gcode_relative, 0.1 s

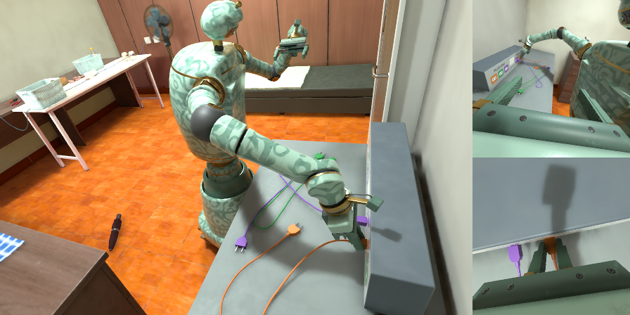R 559 -605 871, 41 -7 -91, -16 -99 0, 20. L 367 129 1120, -14 -97 -19, -99 15 0, 110. Base. Camera 455 -1057 1465, -27 78 -57, 96 21 -18

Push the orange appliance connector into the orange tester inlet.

T1 G91 G1 X0.0 Y0.0 Z0.0 A0.0 B0.0 C0.0 S34.7
M100 (base) -0.2 0.2 -0.1
